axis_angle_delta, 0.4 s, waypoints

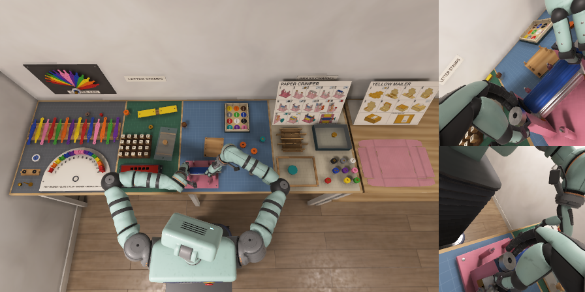R 450 -78 138, 0 0 -100, -42 91 1, 37, tips 13 15 104, 20 64 105, 5 64 105. L 452 75 138, 0 0 -100, -100 1 0, 37, tips 13 -14 104, 20 -64 105, 6 -64 105. Base. Camera 102 -99 1420, 37 -1 -93, -1 -100 0

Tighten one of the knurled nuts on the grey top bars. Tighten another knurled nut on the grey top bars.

right position: 0.0 0.2 0.1; rotation: -0.01 -0.01 1.00 38.4; gripper: 2.2; thumb: 0.0 0.5 0.0; index: 0.0 -0.6 0.0; middle: 0.0 -0.6 0.0
left position: -0.2 0.2 0.0; rotation: 0.00 0.00 1.00 22.0; gripper: 2.3; thumb: 0.0 -0.7 -0.1; index: 0.0 0.4 0.0; middle: 0.0 0.4 -0.1
base: 0.0 0.0 0.0
